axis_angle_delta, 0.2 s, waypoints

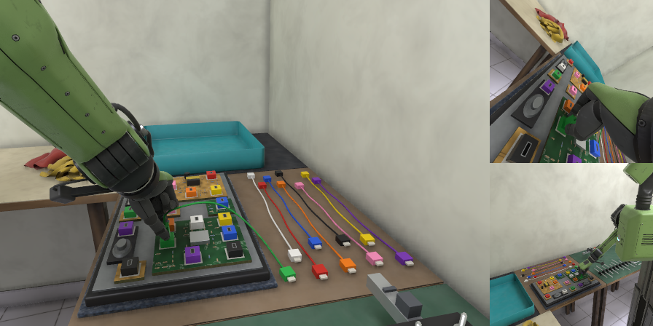R 246 -403 68, 20 -17 -96, 90 42 11, 4, tips 13 35 124, 15 63 126, 6 45 63, -10 43 56. Base. Camera -191 -693 359, 90 28 -32, 30 -96 -1

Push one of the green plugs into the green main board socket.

position: -0.1 -0.1 -0.1; rotation: -0.75 0.60 -0.28 0.2; gripper: 0.0; thumb: 0.3 0.5 -0.2; index: 0.1 -0.9 -0.3; middle: 0.0 -0.1 0.4; ring: 0.0 -0.3 0.6
base: 0.0 0.0 0.0
